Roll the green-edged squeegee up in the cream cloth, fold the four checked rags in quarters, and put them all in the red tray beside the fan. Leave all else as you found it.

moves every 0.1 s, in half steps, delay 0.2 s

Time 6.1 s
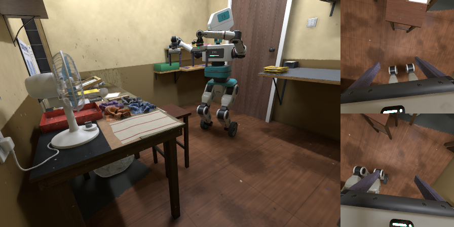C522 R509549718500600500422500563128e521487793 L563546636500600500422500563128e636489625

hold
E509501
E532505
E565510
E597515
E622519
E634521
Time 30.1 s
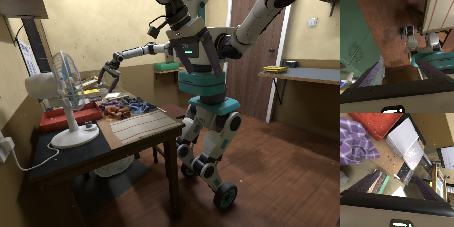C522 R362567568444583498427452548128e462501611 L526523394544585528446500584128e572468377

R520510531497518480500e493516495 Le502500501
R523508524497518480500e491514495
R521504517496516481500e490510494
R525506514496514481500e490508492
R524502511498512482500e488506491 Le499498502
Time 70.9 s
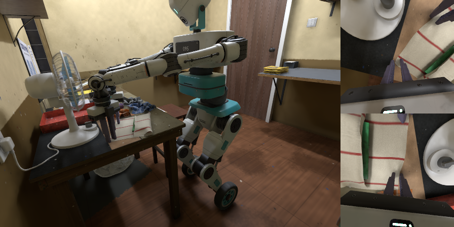C522 R416596457500600500401500483016e434527530 L424596412500600501553499585020e497518427

hold
R501510503500500500497 L500508496498500499497
L500508496500500500500
L500510496500500500497
R499508504 L500508496
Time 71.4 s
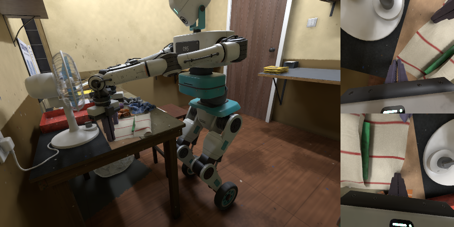C522 R416596457500600499401499483000e434527530 L424596413500600501553500585006e497518428

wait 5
L500506496
hold
L500508496
hold
hold
hold
L500506496
hold
L500508496
hold
hold
hold
hold
L500506496
hold
L500508496
hold
hold
hold
hold
L500506496
hold
L500508496
hold
hold
hold
hold
L500506496
hold
L500508496
hold
hold
hold
hold
L500506496
hold
L500508496
hold
hold
hold
hold
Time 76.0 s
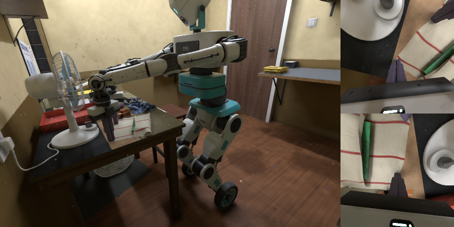C522 R416596457500600499401499483000e434527531 L424596413500600501553499585002e497518428

R499498504503502499500 Le502498490
R499490502505502498500
R500490500
R501494498500500500500
hold
R498500499
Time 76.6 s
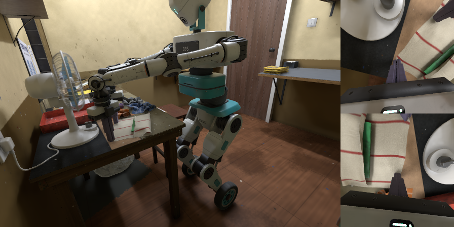C522 R416594457501600501401501484000e434526529 L424596412500600501553499585002e497517427

hold
L500502500
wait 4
R509498499499500497534
R515496499500498496500
R511498500
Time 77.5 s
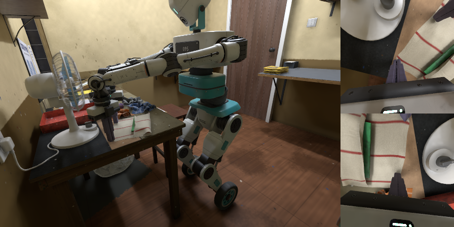C522 R416594457500600501401501484000e434526530 L424596412500600501553500585002e497517427

hold
hold
hold
hold
R500504500
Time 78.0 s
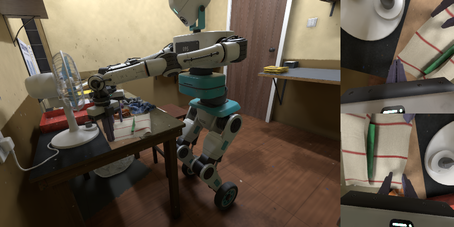C522 R418593457502600501401502483034e434526530 L424596412500600501553500585002e497517427

R500506500
R500508500
R500510500
R500510500
R500508500
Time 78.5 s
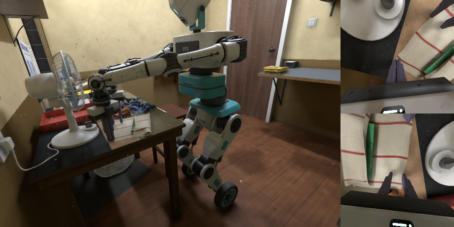C522 R418595457502600501401502483034e434526530 L424596412500600501553500585002e497517427

R500508500
R500508500
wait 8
R502508501501500498495
hold
hold
R500508500500500500495
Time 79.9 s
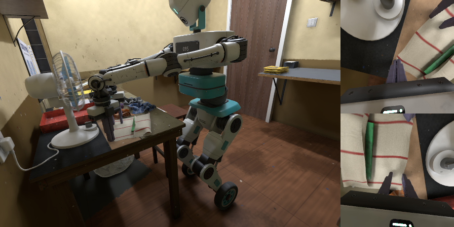C522 R418596457502600501401502483034e434527530 L424596412500600501553500585002e497517427

hold
R502506501501500498495
hold
R502506501501500498495
hold
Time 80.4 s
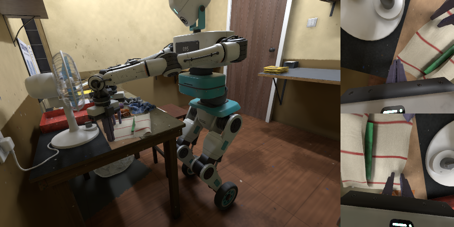C522 R418596457502600500401502483021e434527530 L424596412500600501553500585002e497517427

R502506501501500498495
hold
R502508501500500500497
hold
R501508503501500498497
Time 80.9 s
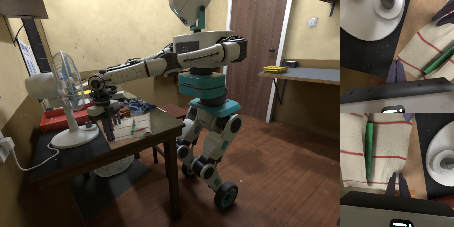C522 R418596457502600501401502483011e434527530 L424596412500600501553500585002e497517427

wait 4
R502510501
hold
hold
R501508503
hold
hold
R501510503500500500500
hold
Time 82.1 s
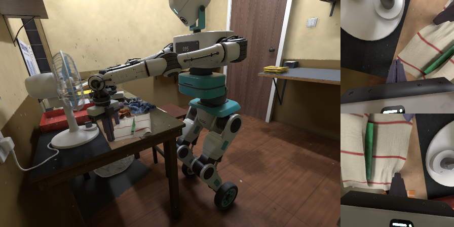C522 R418596457502600500401502484000e434527530 L424596412500600501553500585002e497517427

hold
hold
R501508503
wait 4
R500510500
hold
hold
R501508503
hold
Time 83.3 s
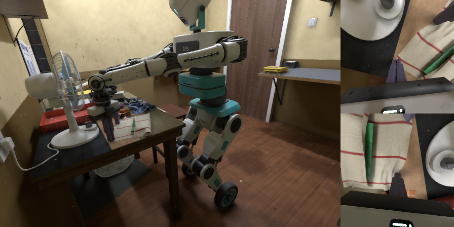C522 R418596457502600500401502484000e434527530 L424596412500600500553500585002e497517427

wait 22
R499502502
R499496502502500501500
R500490500501500503500
R501486498
R500492500499500502500
hold
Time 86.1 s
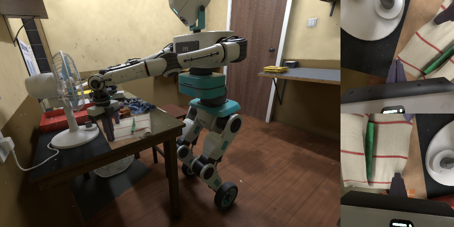C522 R418595457501600501401501483000e434527530 L424596412500600501553499585002e497517427

hold
hold
R506498502500500500532
R514496503
R516496502500502500500
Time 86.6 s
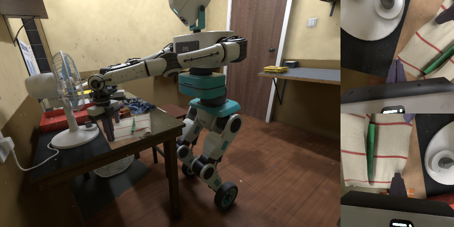C522 R418594457500600500401500483000e434526530 L424596412500600501553499585002e497517427

R516496502
hold
hold
hold
R498508499
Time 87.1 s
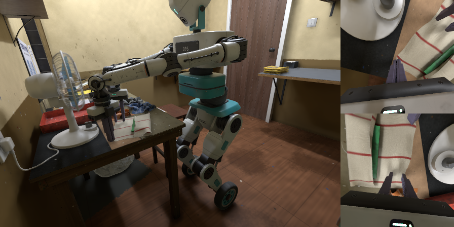C522 R422592458500600500401500484032e433527532 L424596412500600501553499585002e497517427

R494512500
R494510500
hold
hold
hold
R500502500
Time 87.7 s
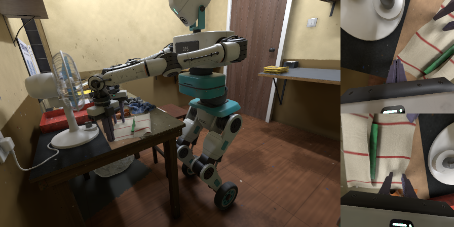C522 R421594458500600500401500484032e434527532 L424596412500600501553499585002e497517427

R500504500
R500506500
R500508500
R500508500
R500510500
hold
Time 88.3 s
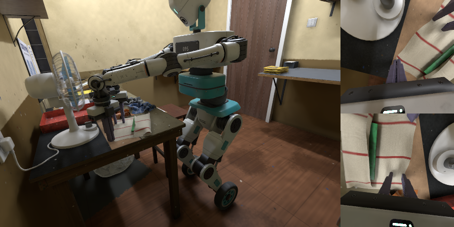C522 R421595458500600500401500484032e434528532 L424596412500600501553499585002e497517427

hold
R501510503
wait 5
R501512503500500500495
hold
R501510503
hold
hold
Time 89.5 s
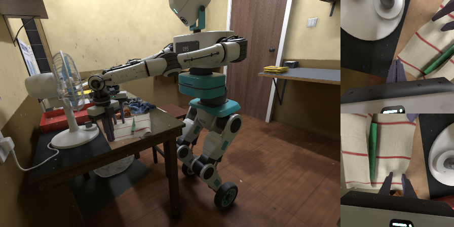C522 R421596458500600500401500484032e434528532 L424596412500600501553500585002e497517427

R499512502500500500495
hold
R499510502502500501495 L498502499
hold
R501510503500500500495
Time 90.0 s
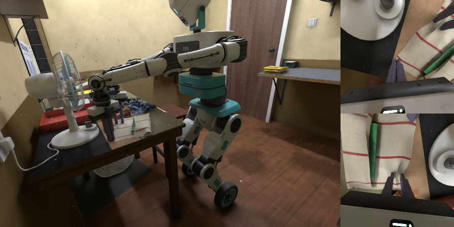C522 R421596458500600500401500484017e434528532 L424596412500600500553500585002e497517427

hold
R501512503500500500496
hold
R499510502501500498497
hold
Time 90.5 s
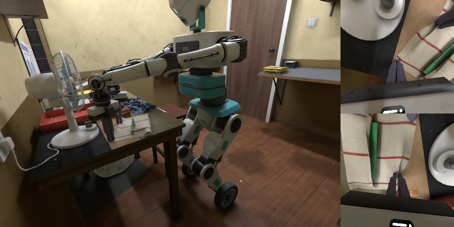C522 R421596458499600500401499484008e434528532 L424596412500600500553500585002e497517427

R499512502502500501497
hold
hold
R499510502501500498504
hold
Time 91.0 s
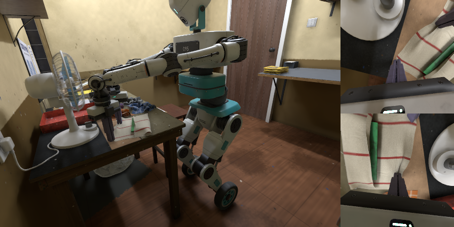C522 R421596458499600500401499484002e434528531 L424596412500600500553500585002e497517427

hold
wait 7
R501502503 L500492500e504484478
R503492503500498500500 L503480499
R503478503500496500500 L506466500
R504466501500496500500 L507458503
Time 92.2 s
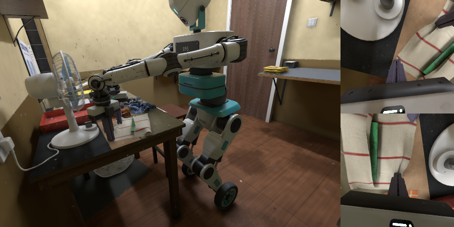C522 R421596458500600500401500484002e434528532 L424595412500600500553500585002e497516425

R508466501501496498500 L512456502
R512470502 L518460503
R514470503 L522460504500504500500
R518472505 L524462505500506500500
R520476503499500502500 L526468506500512500500
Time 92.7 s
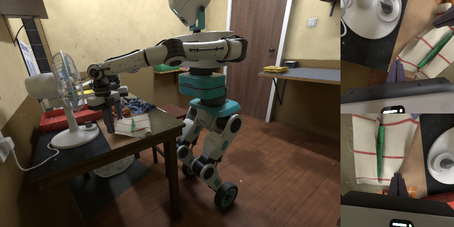C522 R423588458500600500402501481002e433525532 L427584413500600500553500585002e501504413

R522480504 L528474506499520502500e526460467
R524482505500500504500 L530476505499526504500e533458464
R524484505500500506500 L534478507500528504500e533462464
R524488505500500506500 L532482506500530506500
R521492506498500506500 L530486505498530506500
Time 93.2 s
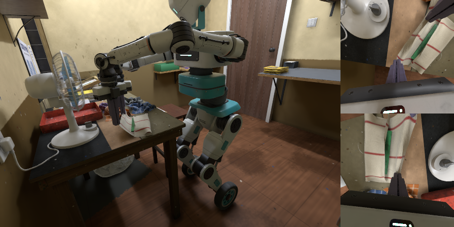C522 R428581459498600500402498481002e432523534 L434576414497600499565502576002e508492403

R519494505498500506500 L528492506496530505500
R518496505500500506500 L526494506496530505500
R518498503500500506500 L525496503496530505500
R520498503500500506500 L526496504495530507500
R519500505499500508500 L528500504495528509500
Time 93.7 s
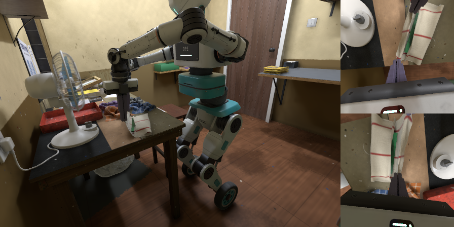C522 R434579461492600498402491481002e432523536 L442572416491600498584508554002e517486394

R521502506499500513500 L528502504494528510500e534482479
R522502504499500515500 L530504505493528512500
R522502504497500514500 L530506505491526512500
R519506505497500514500 L530510505491524513500
R519512505498500516500 L530514505491524513500
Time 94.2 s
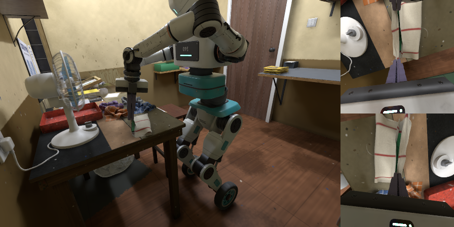C522 R440579462482598497404481481002e432523535 L450572417481598496594519529002e526482388

R522514504498500516500 L532520506491522513500
R522516504497500518500e502504488 L530524505490520515500
R519520505497500518500e503502486 L528528504490518515500
R518520505497500518500e503496482 L524530505490516515500e518520481
R514522503498500516500e502490479 L520534503489516517500e518540475
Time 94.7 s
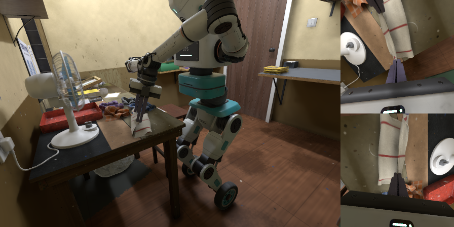C522 R446582463467594493408466482002e433525533 L458577419466594493594534506002e535481383

R510520502495500518500e504494478 L518534503489516517500e517542479
R506512500496500516500e503494480 L513526501491512513500
R504504501498500512500e502492484 L506516500492508510500
L500506500495504507500
R500500500
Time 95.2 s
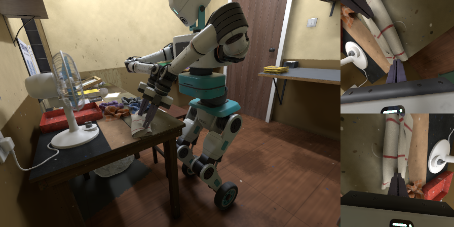C522 R449587463451587490415450483002e434524528 L464585420452587491587547489002e539489378

hold
hold
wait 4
L499498497
hold
hold
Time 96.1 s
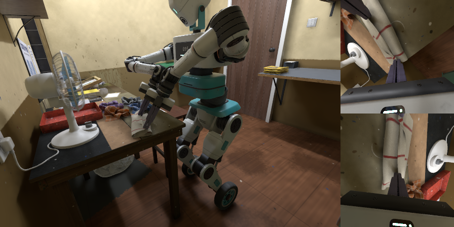C522 R449587463450586490416448483002e434523527 L464586420449585490586550486002e539490377

L500502500
hold
R500502500499500502516
hold
hold
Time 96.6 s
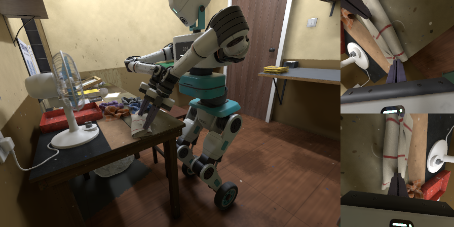C522 R449587463449586490416448484002e434523527 L463586420449585490586550486002e539490377

R499500502
hold
L500500500
hold
hold
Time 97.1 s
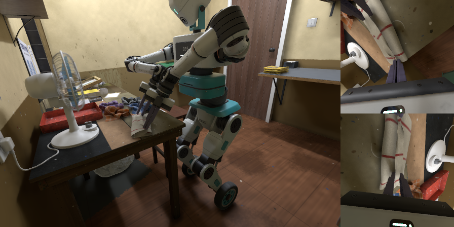C522 R449586463448585489417447484017e434523526 L463586420449585490586550486002e539490377

R504506501
R506504502503500497500e497486497
R507500503502500494500e496480499
R507494503502500494500e496478500
R507488503503500493500e494480504
R507484505502500488500
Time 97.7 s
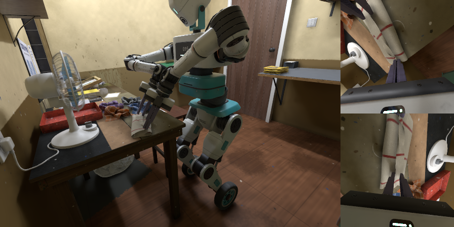C522 R450586464450586490415449483018e434520526 L463586420449585490586550486002e539490377

R504480506505500482500
R503478510505500476500
R500478511506500474500
R502476511506500474500
R502474511506500474500
